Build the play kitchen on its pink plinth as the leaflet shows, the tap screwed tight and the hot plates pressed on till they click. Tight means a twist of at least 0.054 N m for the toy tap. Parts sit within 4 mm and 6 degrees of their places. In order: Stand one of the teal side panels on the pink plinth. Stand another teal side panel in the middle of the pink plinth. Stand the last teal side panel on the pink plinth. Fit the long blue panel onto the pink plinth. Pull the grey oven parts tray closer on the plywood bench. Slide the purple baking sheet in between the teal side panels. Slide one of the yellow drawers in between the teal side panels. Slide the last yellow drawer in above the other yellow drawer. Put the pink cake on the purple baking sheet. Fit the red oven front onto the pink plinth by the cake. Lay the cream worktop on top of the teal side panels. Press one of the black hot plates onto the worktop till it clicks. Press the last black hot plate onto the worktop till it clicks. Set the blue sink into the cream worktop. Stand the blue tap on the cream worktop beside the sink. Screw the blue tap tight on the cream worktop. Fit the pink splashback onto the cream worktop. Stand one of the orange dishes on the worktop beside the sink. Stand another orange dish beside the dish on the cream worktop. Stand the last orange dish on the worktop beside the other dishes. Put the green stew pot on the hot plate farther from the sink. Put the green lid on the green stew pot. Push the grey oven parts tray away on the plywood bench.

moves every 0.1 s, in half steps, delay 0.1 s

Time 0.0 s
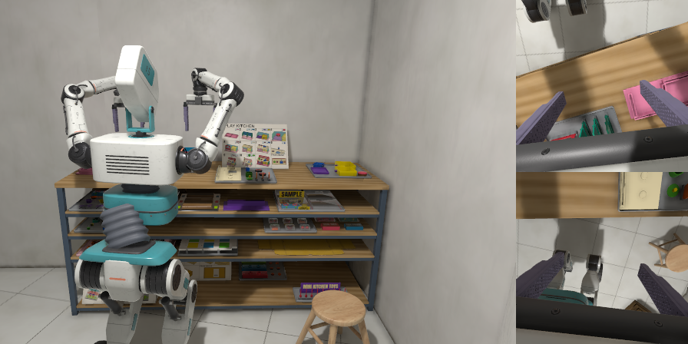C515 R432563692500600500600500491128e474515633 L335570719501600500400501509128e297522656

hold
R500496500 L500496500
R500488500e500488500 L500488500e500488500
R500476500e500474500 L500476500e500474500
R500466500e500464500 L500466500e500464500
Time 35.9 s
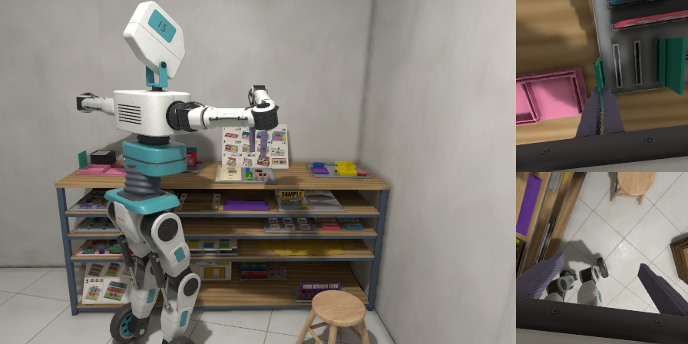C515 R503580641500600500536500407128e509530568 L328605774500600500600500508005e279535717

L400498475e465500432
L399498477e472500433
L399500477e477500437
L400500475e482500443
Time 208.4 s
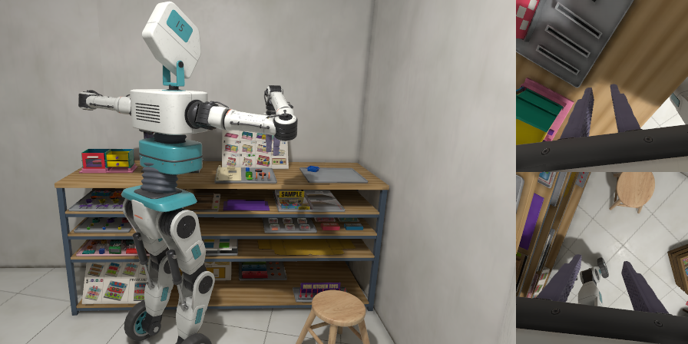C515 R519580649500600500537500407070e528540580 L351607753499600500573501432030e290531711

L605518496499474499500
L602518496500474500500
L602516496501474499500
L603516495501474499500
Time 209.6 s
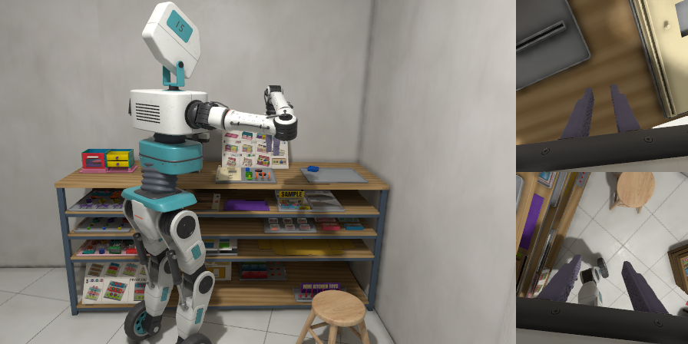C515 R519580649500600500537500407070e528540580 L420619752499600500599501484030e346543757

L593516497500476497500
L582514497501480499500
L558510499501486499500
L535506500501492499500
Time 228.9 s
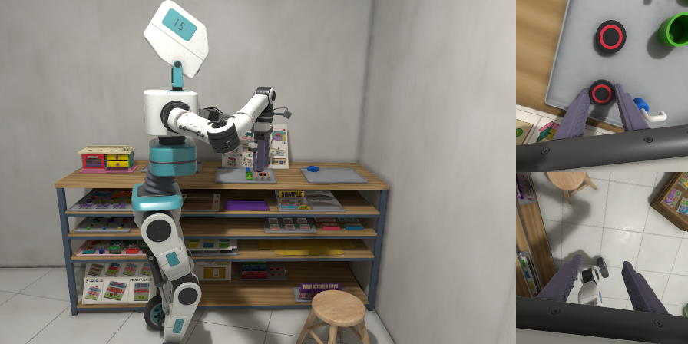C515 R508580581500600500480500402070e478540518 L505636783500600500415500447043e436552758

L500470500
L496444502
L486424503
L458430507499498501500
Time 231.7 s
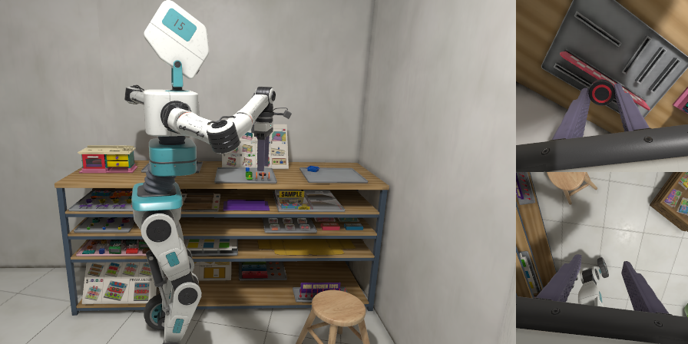C515 R508580581500600500480500402070e478540518 L373599805500600500430500429043e334524742

L395484519500494500500
L396484521501494501500
L395484522500496503500e494506492
L395484522500496503500
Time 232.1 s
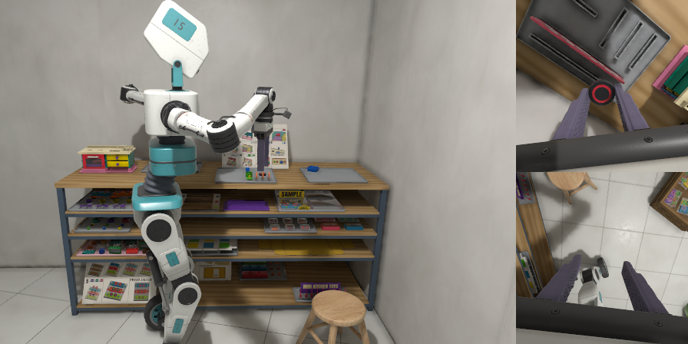C515 R508580581500600500480500402070e478540518 L350595809501600500433500426043e330523737

L399486521501494501500
L404486518501494501500
L416486517500496503500
L438490514500498503500
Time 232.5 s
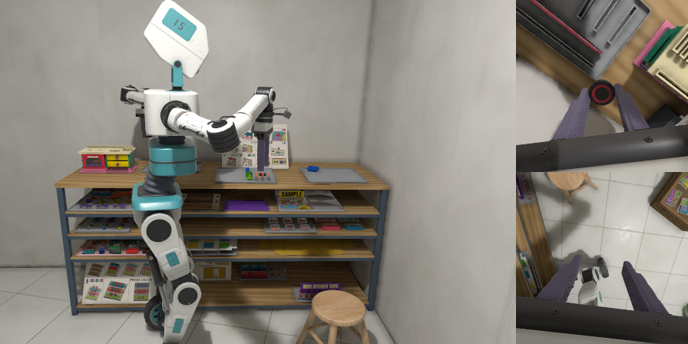C515 R508580581500600500480500402070e478540518 L327592813501600500436501423043e331524738

L464496510500498503500
L482498505
hold
hold
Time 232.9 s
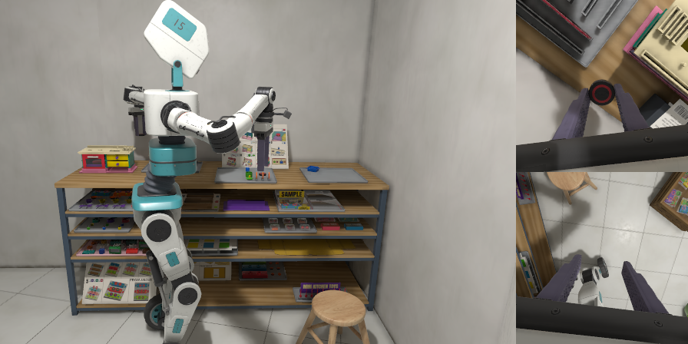C515 R508580581500600500480500402070e478540518 L317590814500600500437500422043e333524741

hold
B500500504
B500500516
B500500532
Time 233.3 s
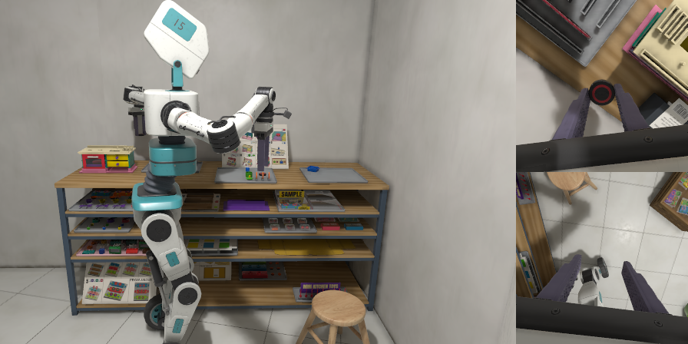C515 R509580581500600500480500402070e478540518 L316590814500600500437499422043e333524741

R500500503 L497500500 B500500547
B500500558
L499500499 B500500564
L499500499 B500500566
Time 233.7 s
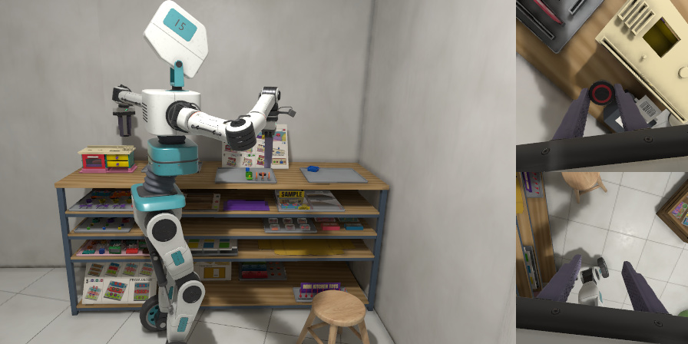C515 R515580597500600500494500400070e493540530 L293590801500600500448499414043e319524731

B500500562
B500500553
L501500501 B500500541
B500500526
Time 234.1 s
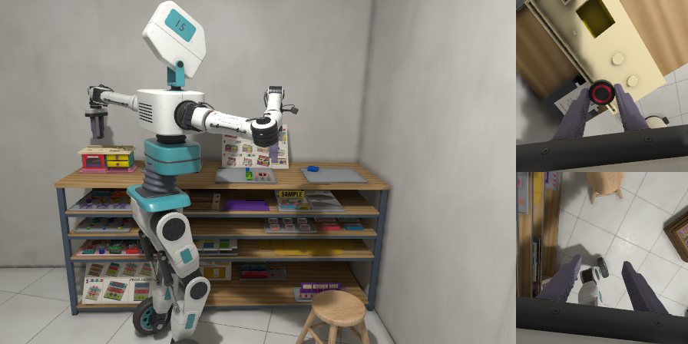C515 R519580619500600500513500401070e511540550 L263590778500600500466500406043e302524714

L503500503
R500500497 L503500503
hold
hold
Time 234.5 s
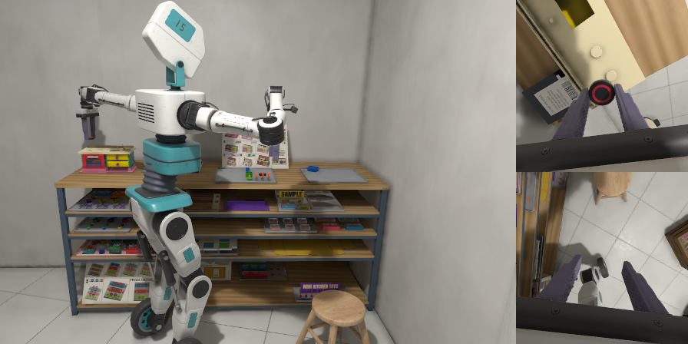C515 R520580624500600500517500401070e514540554 L257590772500600500470500405043e299524710

L500500500
hold
hold
L500508500
L500518500
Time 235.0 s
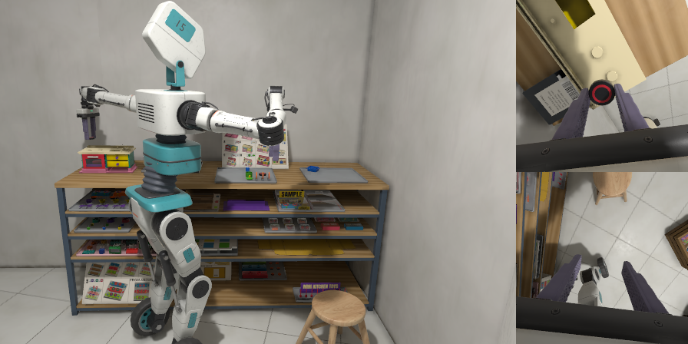C515 R520580624500600500517500401070e514540554 L257590772500600500470500405043e299524710

L501532501
L501540501
L501534501
L500522500
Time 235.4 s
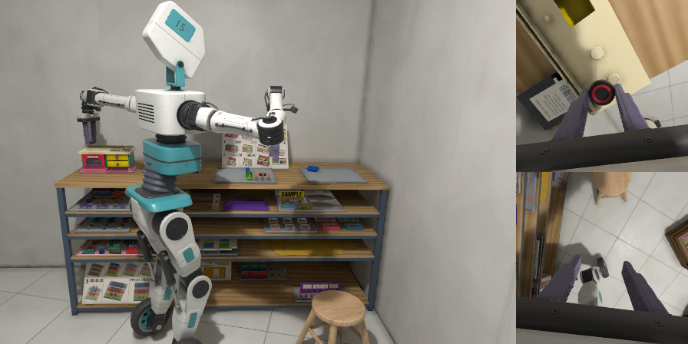C515 R520580624500600500517500401070e514540554 L257598772500600500470499405043e298527710

hold
L500502500
hold
hold
L501504487
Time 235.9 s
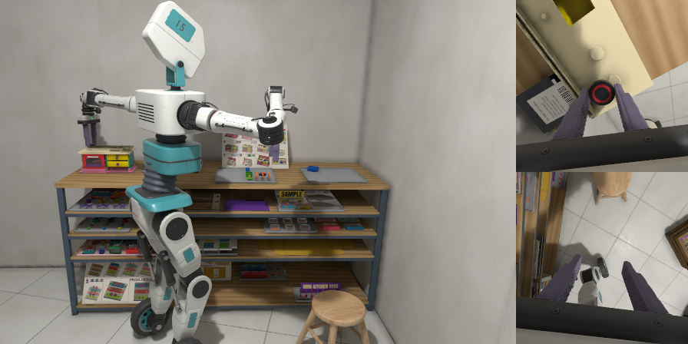C515 R520580624500600500517500401070e514540554 L257600772500600500470500405043e298528710

L500510473
L499512469501498499500
L500510473
L501506484
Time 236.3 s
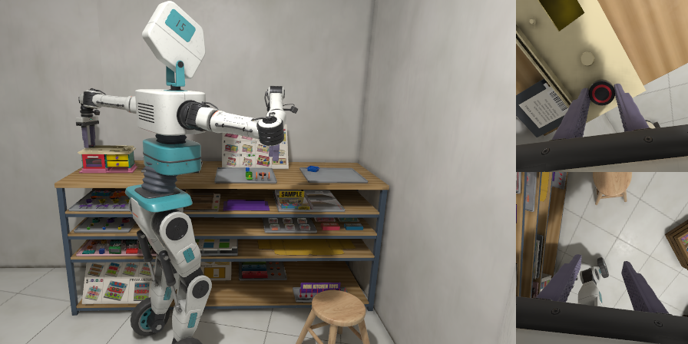C515 R520580624500600500517500401070e514540554 L257602767500600500471500404043e297528704

hold
hold
hold
L500508500
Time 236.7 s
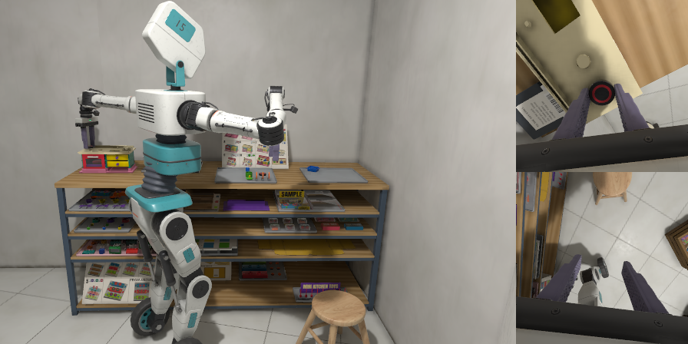C515 R520580624500600500517500401070e514540554 L257602766500600500471500404043e296528702

L500514500
L500516500
L500516500
L500516500
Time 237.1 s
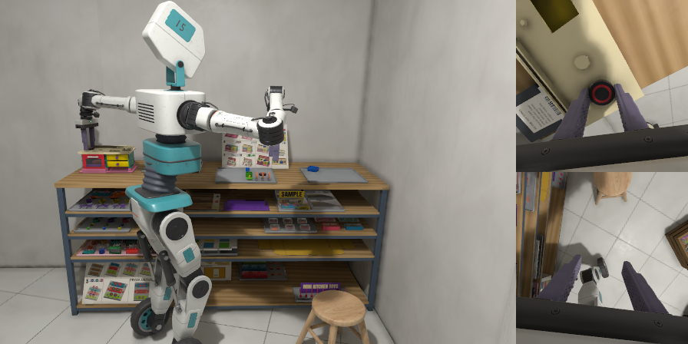C515 R520580624500600500517500401070e514540554 L257605766500600500471500404043e296530702

L500516500
L499520501
L500520500
L500522500
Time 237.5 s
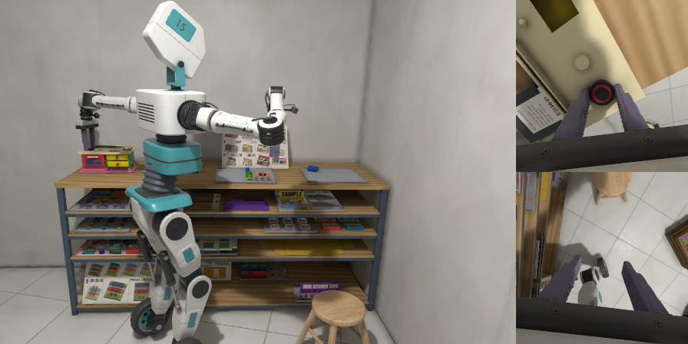C515 R520580624500600500517500401070e514540554 L257606766500600500471500404043e296530702

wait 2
L500514500
L500508500
L500500500
L500494500
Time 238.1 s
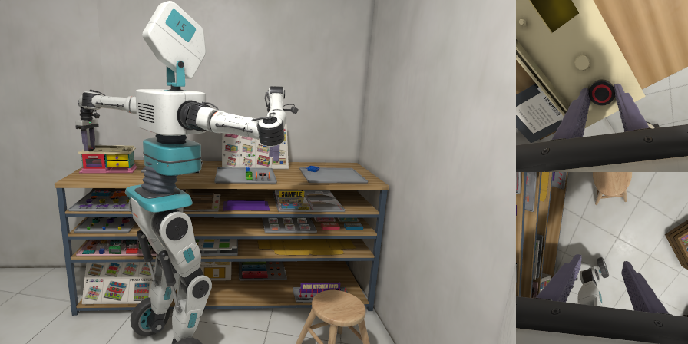C515 R520580624500600500517500401070e514540554 L257606766500600500471500404043e296530702

L500492500
hold
hold
hold
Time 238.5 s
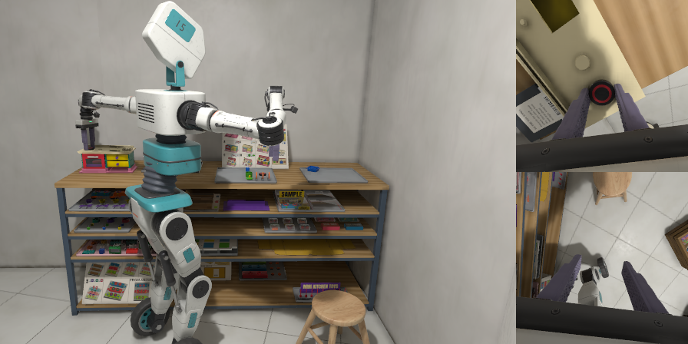C515 R520580624500600500517500401070e514540554 L257605766500600500471500404043e296529702

L500504500
L500508500501500499515
hold
hold
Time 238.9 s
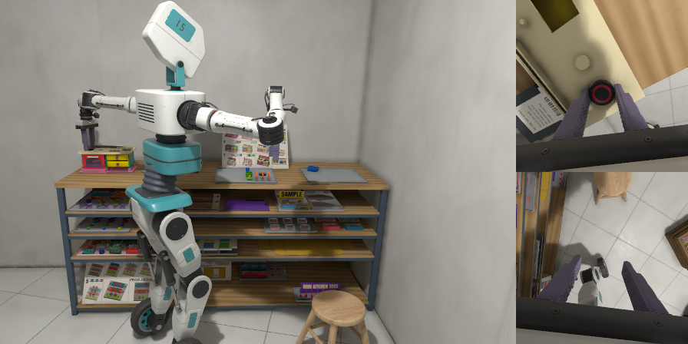C515 R520580624500600500517500401070e514540554 L257606766501600501471501404043e296530702

hold
hold
hold
L500500500
L500488500
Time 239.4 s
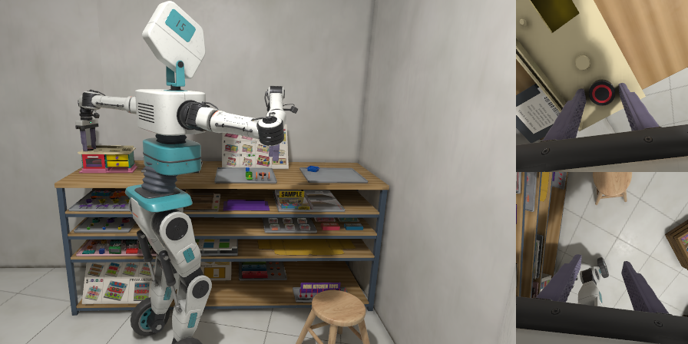C515 R520580624500600500517500401070e514540554 L257606766501600500471501404058e296530702

L503474503500500500504
L522460515500498500500e501486501
L542456531499496499500
L564468549499492499500
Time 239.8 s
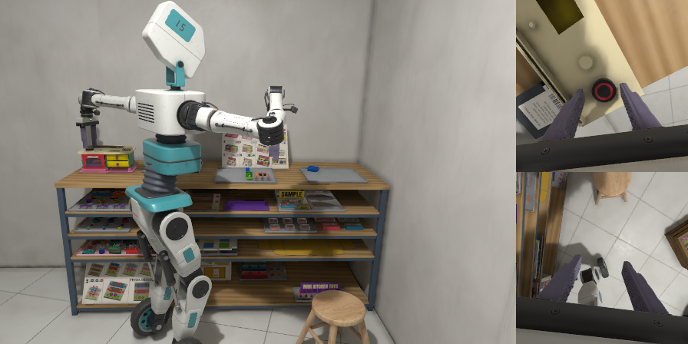C515 R520580624500600500517500401070e514540554 L259600767501600501471501404062e296528702

L581480559498490496500
L587486565498490496500
L590486565500490497500e514496543
L591486560500490497500e516498542
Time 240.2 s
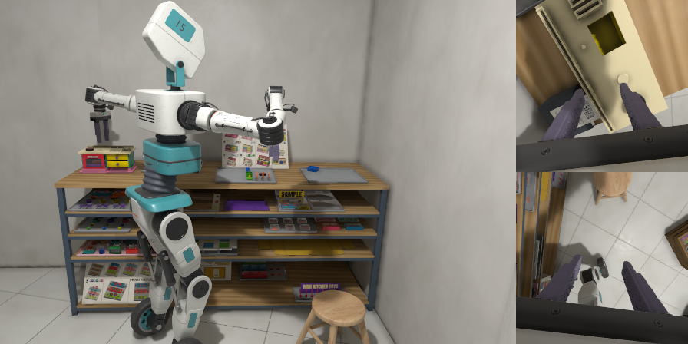C515 R520580624500600500517500401070e514540554 L275595780503600499478500402062e299524710

L593486556498492496500e518500542
L595488553500492494500e518500542
L598488550501490496500e518500539
L599486543500490497500e520504537
